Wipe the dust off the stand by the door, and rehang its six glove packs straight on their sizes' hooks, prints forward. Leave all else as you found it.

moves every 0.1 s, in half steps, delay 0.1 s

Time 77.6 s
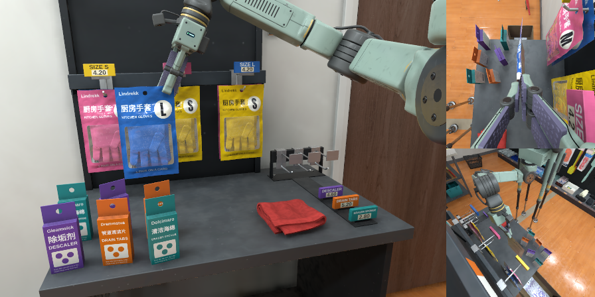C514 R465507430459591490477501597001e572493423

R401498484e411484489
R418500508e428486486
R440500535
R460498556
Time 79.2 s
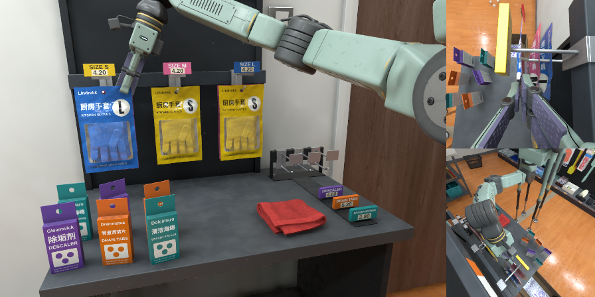C514 R440508444459591489475500597001e541488417

R497506510
R497506510
R498506508502502501500
R499504506
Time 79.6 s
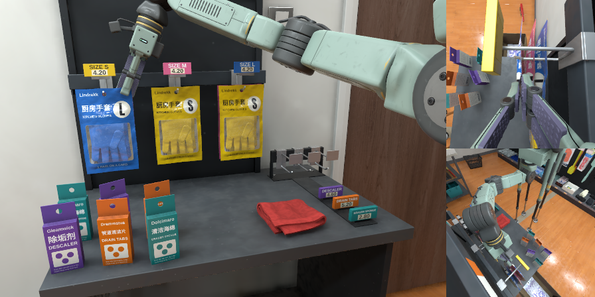C514 R439509446459591490476500597001e539488416

R498504504500502500510
R499502502497502501504
R500498500500500500500
R506486501504500502500
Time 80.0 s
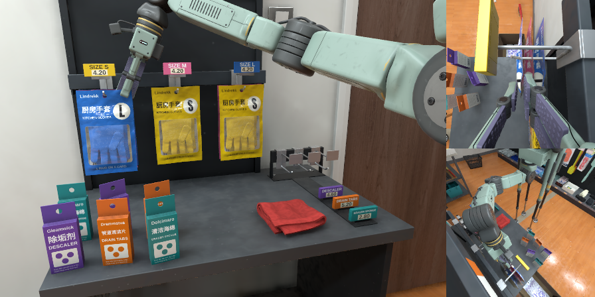C514 R439510447459591490477500597010e539489417

R514472503506500501500
R525456508508500502500e526472502
R534444513510500503504
R551438523510500503500
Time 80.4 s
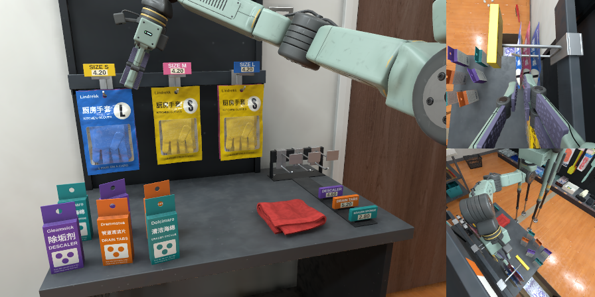C514 R444501448458590496477494597010e545484417

R569440532508500502500
R586458534
R595476530502500501500e576494514
R599490525e586500512
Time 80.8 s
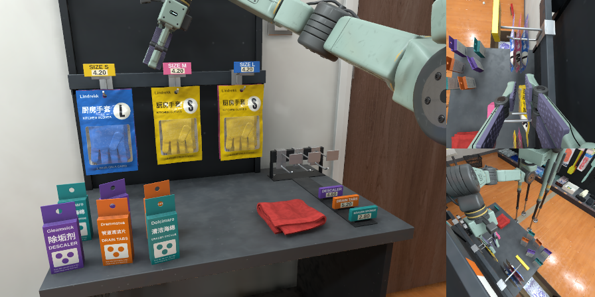C514 R459492454456590500478490597014e553481419

R604496525
R602500524
R604502525
R603502523e575512498
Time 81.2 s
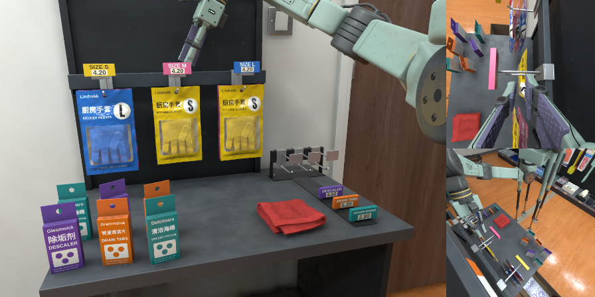C514 R481491459456590500478489597014e572483421

R604500525e572508494
R604500525e570510490
R602502524e564510489
R602502524
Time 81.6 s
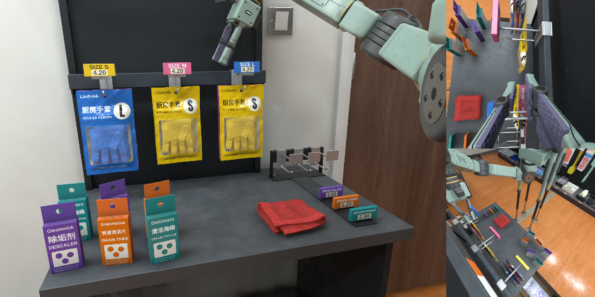C514 R503491465456590500478489597014e588486420

R604500525e561496481
R600500524e561486477
R588502520e551492479
R563518514498500499500e535508488
